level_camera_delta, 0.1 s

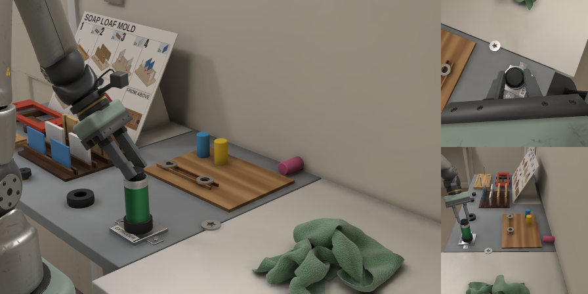R -160 488 1125, 55 81 -19, -33 0 -94, 32. Camera 619, 0 37 93, 100 1 0

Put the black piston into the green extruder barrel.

R500501500500500500516
